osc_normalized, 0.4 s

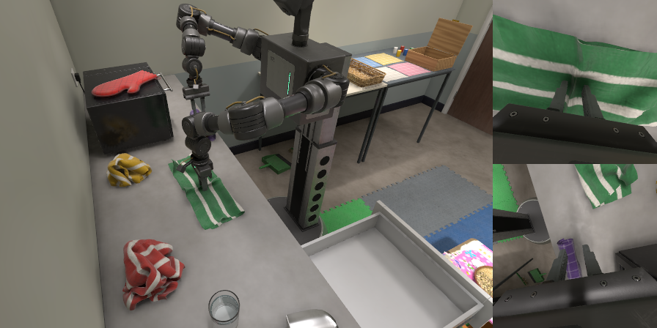R 450 -163 1082, 0 17 -98, 100 0 0, 30. L 552 149 924, 0 0 -100, 4 -100 0, 28. Camera 766 1016 1739, -33 -70 -63, -91 43 0

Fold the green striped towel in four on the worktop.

[0.000, 0.000, 0.000, 0.000, 0.000, 0.000, 0.46, -0.001, -0.002, -0.006, 0.008, 0.004, 0.000, 0.77]
